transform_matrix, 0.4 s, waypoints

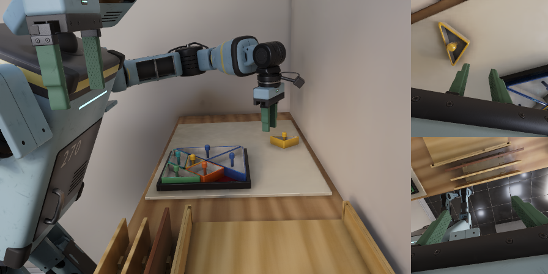R 281 -329 1231, 0 0 -100, 0 -100 0, 110. L 579 259 988, 0 1 -100, -51 -86 -1, 36. Base. Camera 485 -786 1315, -9 94 -32, 100 7 -6
right matrix: 1.000 -0.001 0.001 0.281 -0.001 -1.000 0.000 -0.329 0.001 0.000 -1.000 1.231; gripper: 0.110
left matrix: 0.858 -0.514 -0.001 0.579 -0.514 -0.858 0.007 0.259 -0.005 -0.006 -1.000 0.988; gripper: 0.036
base: 0.000 0.000 0.000

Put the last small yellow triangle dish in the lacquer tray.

left matrix: 0.975 -0.221 0.003 0.628 -0.221 -0.975 0.011 0.298 0.001 -0.011 -1.000 0.976
